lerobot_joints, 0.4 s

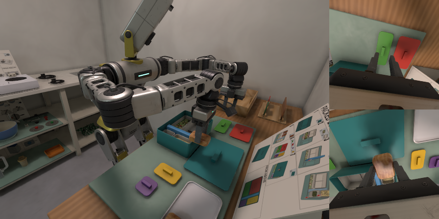R joints 92 24 -83 91 -88 98 -115, 458 -70 119, 0 -1 -100, 4 -100 1, 52. L joints 95 49 -88 94 -87 96 -47, 474 249 114, 0 1 -100, 100 -3 0, 30. Torso joints 383. Base. Camera 607 -533 449, -51 74 -44, 81 58 4
{"right_j1.pos": 92.0, "right_j2.pos": 23.9, "right_j3.pos": -83.0, "right_j4.pos": 90.9, "right_j5.pos": -88.1, "right_j6.pos": 98.1, "right_j7.pos": -114.8, "right_grip.pos": 47, "left_j1.pos": 94.7, "left_j2.pos": 49.3, "left_j3.pos": -87.8, "left_j4.pos": 94.0, "left_j5.pos": -86.7, "left_j6.pos": 96.0, "left_j7.pos": -47.1, "left_grip.pos": 27, "t1.pos": 382.6, "forward.pos": 0.0, "left.pos": 0.0, "turn_left.pos": 0.0}

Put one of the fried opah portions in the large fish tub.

{"right_j1.pos": 92.9, "right_j2.pos": 9.3, "right_j3.pos": -84.0, "right_j4.pos": 88.6, "right_j5.pos": -87.2, "right_j6.pos": 96.6, "right_j7.pos": -100.6, "right_grip.pos": 41, "left_j1.pos": 94.5, "left_j2.pos": 49.4, "left_j3.pos": -87.9, "left_j4.pos": 94.1, "left_j5.pos": -86.8, "left_j6.pos": 95.8, "left_j7.pos": -47.1, "left_grip.pos": 27, "t1.pos": 384.1, "forward.pos": 0.0, "left.pos": 0.0, "turn_left.pos": 0.0}
